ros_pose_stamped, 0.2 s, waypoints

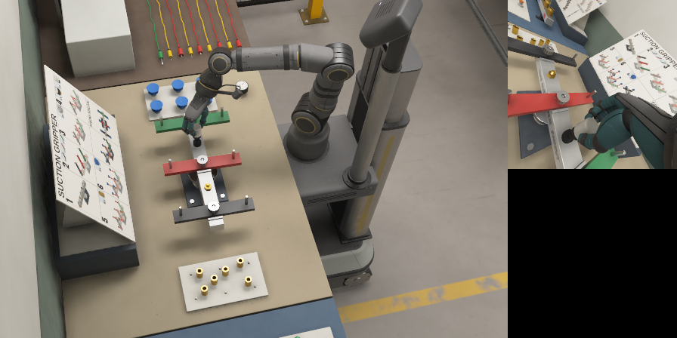R 421 44 981, 0 1 -100, 85 53 0, 20, tips 12 22 104, 20 55 105, 5 55 105. Base. Camera 602 1211 2491, -17 -54 -82, -97 23 5
pose: {position: {x: 0.4205, y: 0.0443, z: 0.9807}, orientation: {x: -0.487, y: -0.873, z: -0.005, w: 0.005}}
gripper: {position: 0.0203}
thumb: {thumb_x: 0.0122, thumb_y: 0.0224, thumb_z: 0.1041}
index: {index_x: 0.0198, index_y: 0.0552, index_z: 0.1049}
middle: {middle_x: 0.0047, middle_y: 0.0555, middle_z: 0.1052}
base: {forward: 0.0000, left: 0.0000, turn_left: 0.000}

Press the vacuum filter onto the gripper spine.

pose: {position: {x: 0.4207, y: 0.0442, z: 0.9756}, orientation: {x: -0.487, y: -0.874, z: -0.004, w: 0.006}}
gripper: {position: 0.0057}
thumb: {thumb_x: 0.0138, thumb_y: 0.0441, thumb_z: 0.0969}
index: {index_x: 0.0183, index_y: 0.0459, index_z: 0.1023}
middle: {middle_x: 0.0044, middle_y: 0.0435, middle_z: 0.1003}
base: {forward: 0.0000, left: -0.0001, turn_left: 0.000}
